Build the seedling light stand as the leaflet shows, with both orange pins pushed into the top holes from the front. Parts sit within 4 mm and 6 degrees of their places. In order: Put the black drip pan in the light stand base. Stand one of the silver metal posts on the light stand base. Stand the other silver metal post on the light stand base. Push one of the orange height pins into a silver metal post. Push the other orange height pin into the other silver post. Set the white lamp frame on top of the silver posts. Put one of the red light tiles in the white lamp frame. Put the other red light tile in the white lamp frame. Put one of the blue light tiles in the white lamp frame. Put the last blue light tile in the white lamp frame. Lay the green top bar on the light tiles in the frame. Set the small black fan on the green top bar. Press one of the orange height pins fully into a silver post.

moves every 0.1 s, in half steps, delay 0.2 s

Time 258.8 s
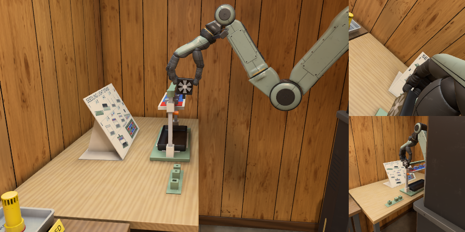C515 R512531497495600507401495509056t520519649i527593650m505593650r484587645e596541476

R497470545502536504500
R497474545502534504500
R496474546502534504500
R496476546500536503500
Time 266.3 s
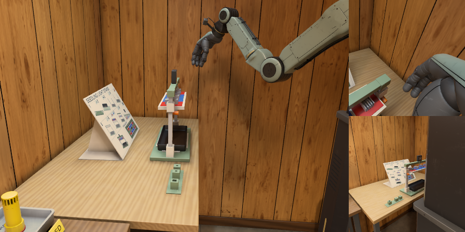C515 R533524591471595489465500594060t519517649i527596650m506595650r484596646e604524516

hold
R500500500
R500512503500498500500t500504500i500497500m500496500r500496500
R498536506498498503500t500502500i500499500m500499500r500495500
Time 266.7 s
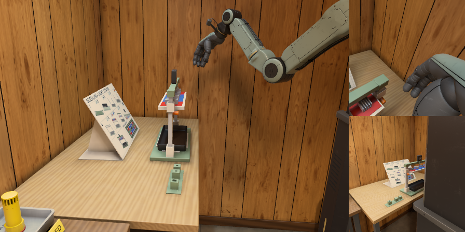C515 R533525591470595489465500594060t519517649i527596650m506595650r484596646e605525516

R501562508496498505500t500506500i500497500m500498500
R510584510496498505500t500502500i500498500m500498500r500499500
R516596512497498508500m500499500r500499500
R521598515496498512500t500505499i500496499m500497499
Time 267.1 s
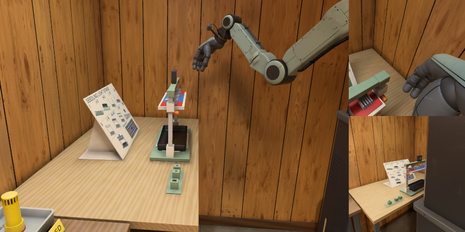C515 R533534593468594486463501593054t520521649i527593650m506593650r484592646e609529514

R514598515495494514500t499500500i500499500m499500500
R504600515495492516500t500504500i500498500m500498500
R482588511497492515500t500498501i500500501m500500501
R454560508497496510500t500498500
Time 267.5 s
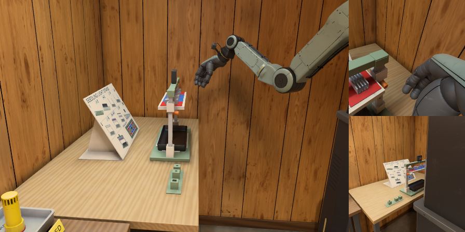C515 R536556596461590481459501591049t519523648i527591650m505591650r484591646e616535510

R444532506498498506500
R453512503
R472502501502500501500
R487498500
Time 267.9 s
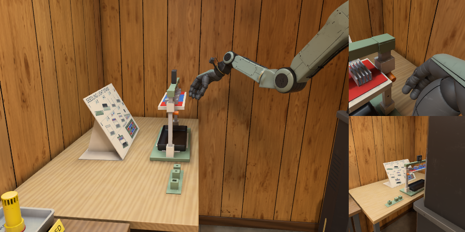C515 R527568597456587477456501590050t519522649i527590650m505591650r484591646e613532512

hold
R500498500
hold
R498500499
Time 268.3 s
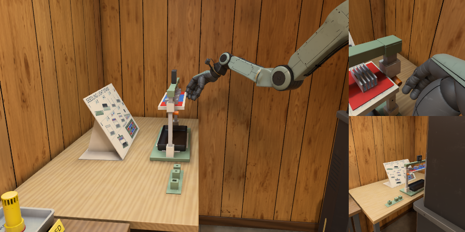C515 R524568597456587478456500590050t519521649i527590650m505591650r484591646e612532513

R494500501
R492498501
R490498500
R490498500
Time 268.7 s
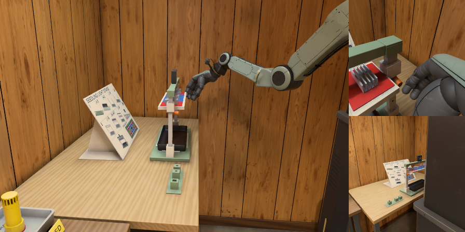C515 R524568597456587478456500590051t519521649i527590650m505591650r484591646e612531513

R492498501
R492498501
R492498501
R490500500499502502500
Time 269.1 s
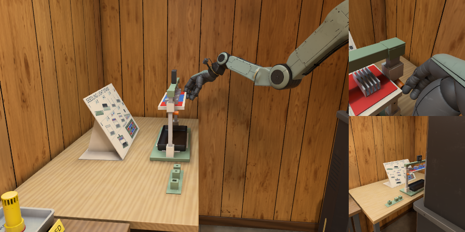C515 R521568598456587478456500590050t519521649i527590650m505591650r484591646e610530513

R490500500i500501499
R491500498
Ri501503500
R498500499i501504500
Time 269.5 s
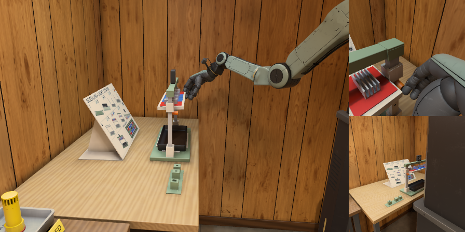C515 R520568598455586478457500590050t519521649i527588650m505591650r484591646e610529514

R503500500i501504501
R508500499
R511500498
R511500498i500499500
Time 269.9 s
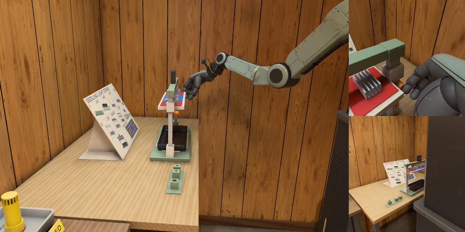C515 R520568598455586478457500590051t519521649i527592650m505591650r484591646e610530513

R508498499
hold
Ri500499500
hold
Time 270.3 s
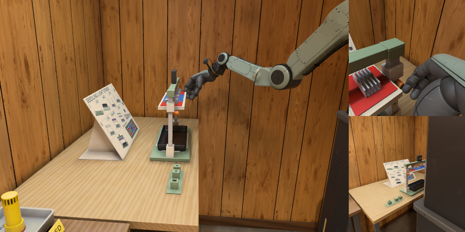C515 R522568597455586478457500590051t519521649i528592650m505591650r484591646e611531513

R502500501t500499500i499500500m500501499r500501500
R516500499t500496500i500504500m500504499r500505500
R534498498t500495500i500505500m500505500
R552488496
R562476496
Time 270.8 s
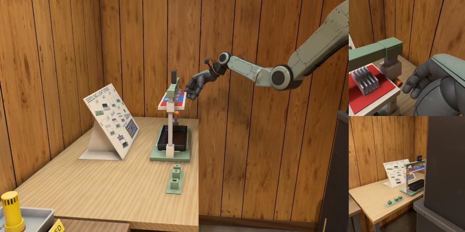C515 R526568597455587478457500590057t519518648i527594650m505594650r484595646e613532512

R560462497
R554452495
R544456498
R531468498
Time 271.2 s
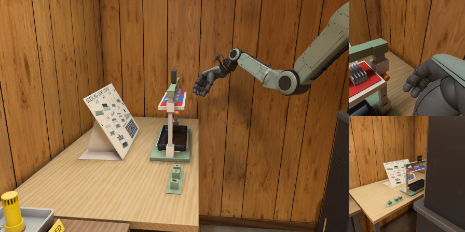C515 R538560596454586479457500590060t519517648i527596650m505596650r484596646e620536510

R520482500
hold
hold
hold
